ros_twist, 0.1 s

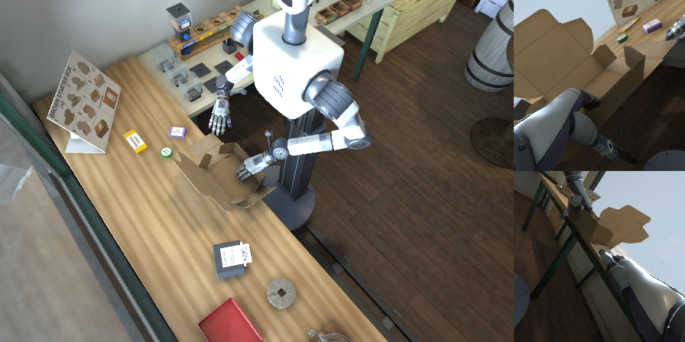R 160 -305 781, 28 27 -92, 66 64 39, 28, tips 55 104 75, 26 141 101, 4 153 102, -18 145 97, -41 124 83. L 232 -6 809, 10 -16 -98, -93 34 -15, 96, tips 16 9 124, 21 -102 125, 4 -104 125, -12 -104 122, -28 -101 104. Base. Camera 759 661 2244, -33 -39 -86, -77 63 2

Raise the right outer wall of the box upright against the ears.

right_twist: {linear: {x: -0.104, y: -0.019, z: -0.046}, angular: {x: 0.09, y: -0.11, z: -0.38}}
right_gripper: {position: 0.028}
right_thumb: {thumb_x: 0.000, thumb_y: 0.000, thumb_z: 0.000}
right_index: {index_x: 0.000, index_y: 0.000, index_z: 0.000}
right_middle: {middle_x: 0.000, middle_y: 0.000, middle_z: 0.000}
right_ring: {ring_x: 0.000, ring_y: 0.000, ring_z: 0.000}
right_little: {little_x: 0.000, little_y: 0.000, little_z: 0.000}
left_twist: {linear: {x: 0.000, y: 0.000, z: 0.000}, angular: {x: 0.00, y: 0.00, z: 0.00}}
left_gripper: {position: 0.083}
left_thumb: {thumb_x: 0.000, thumb_y: 0.000, thumb_z: 0.000}
left_index: {index_x: 0.000, index_y: 0.000, index_z: 0.000}
left_middle: {middle_x: 0.000, middle_y: 0.000, middle_z: 0.000}
left_ring: {ring_x: 0.000, ring_y: 0.000, ring_z: 0.000}
left_little: {little_x: 0.000, little_y: 0.000, little_z: 0.000}
cmd_vel: {linear: {x: 0.000, y: 0.000}, angular: {z: 0.00}}
